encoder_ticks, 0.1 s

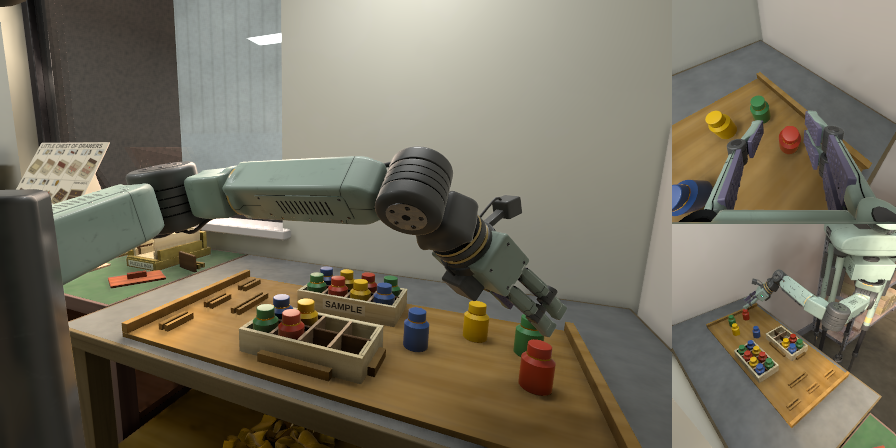R joints 35 101 83 111 122 65 -64, 205 -643 128, -3 -77 -63, -100 4 0, 52. Torso joints 548. Base. Camera -75 -218 310, 88 -44 -17, -45 -89 2
2443,3192,2988,3316,3431,2793,1321,52,548,0,0,2048

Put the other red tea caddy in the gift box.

2471,3182,3003,3291,3453,2785,1316,52,548,0,0,2048
